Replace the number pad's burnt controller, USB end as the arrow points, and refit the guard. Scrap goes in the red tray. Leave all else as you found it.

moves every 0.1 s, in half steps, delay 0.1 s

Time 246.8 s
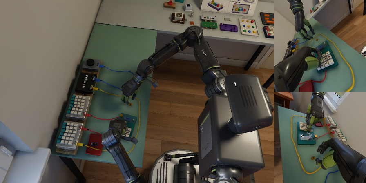C557 R504773414496600496421495438024t515528624i524566625m506566625r490541566l479540559e585704469 L491779366500600503483503401000t533422594i527409626m506460564r490462559l478462555e526755283

R501522498 L465526504i500494499
L490532497i500495499
L502536494i500494499
L505544493i499493499
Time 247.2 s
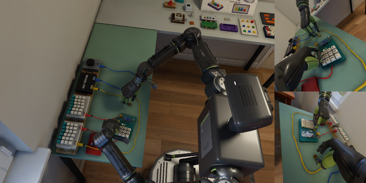C557 R504777414496600497422495438024t515528624i524566625m506566625r490541566l479540559e584706469 L484783367501600505483505402000t533422594i528401624m506460564r490462559l478462555e525752287

L504544498i499493499
Li499494498
Li499495498
Li499495498
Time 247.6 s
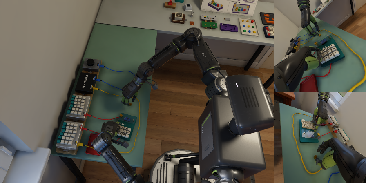C557 R504777413496600497422495438024t515528624i524566625m506566625r490541566l479540559e584706468 L484785365501600509483510402000t533422594i529393622m506460564r490462559l478462555e526754286

R500500503 Li498493498
hold
Li498493498
R499502504
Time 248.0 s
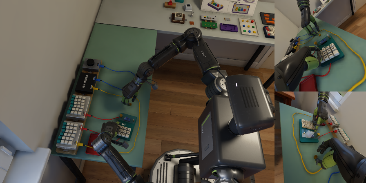C557 R504777414496600497422495438024t515528624i524566625m506566625r490541566l479540559e584706469 L484785365502600509483510402000t533422594i529388621m506460564r490462559l478462555e526754286

hold
Li498497499
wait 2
R502506504 Li498498499
R505518503
